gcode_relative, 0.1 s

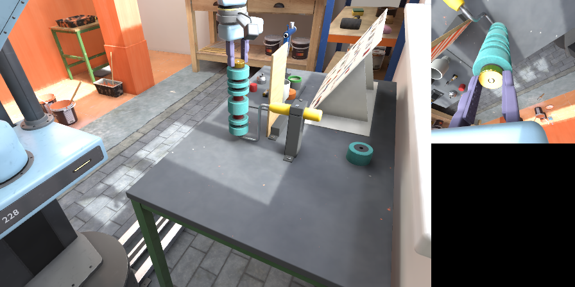R 472 430 236, 0 1 -100, -45 -89 0, 30. Camera 759 -153 452, -42 70 -58, 87 48 -5

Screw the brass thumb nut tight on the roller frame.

G91 G1 X-2.6 Y2.3 Z0.0 A-0.4 B-0.4 C-11.5 S0.0
